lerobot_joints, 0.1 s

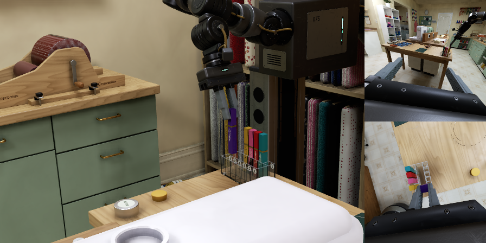R joints -4 113 -8 83 -55 23 -80, 451 -716 162, 41 -4 -91, -9 -100 0, 15. L joints 41 8 -7 123 -78 -20 -115, 515 -5 227, 37 -93 -7, -92 -35 -16, 110. Torso joints 605. Camera 1431 -1518 534, -79 53 -29, 57 82 -5
{"right_j1.pos": -3.8, "right_j2.pos": 113.3, "right_j3.pos": -7.6, "right_j4.pos": 82.8, "right_j5.pos": -54.9, "right_j6.pos": 22.7, "right_j7.pos": -80.4, "right_grip.pos": 14, "left_j1.pos": 41.4, "left_j2.pos": 7.6, "left_j3.pos": -7.4, "left_j4.pos": 123.3, "left_j5.pos": -77.8, "left_j6.pos": -19.7, "left_j7.pos": -114.6, "left_grip.pos": 100, "t1.pos": 605.4}

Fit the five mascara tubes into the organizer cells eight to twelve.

{"right_j1.pos": 2.1, "right_j2.pos": 112.6, "right_j3.pos": -10.1, "right_j4.pos": 88.6, "right_j5.pos": -57.0, "right_j6.pos": 19.8, "right_j7.pos": -78.0, "right_grip.pos": 0, "left_j1.pos": 41.4, "left_j2.pos": 7.6, "left_j3.pos": -7.4, "left_j4.pos": 123.3, "left_j5.pos": -77.8, "left_j6.pos": -19.7, "left_j7.pos": -114.6, "left_grip.pos": 100, "t1.pos": 605.4}
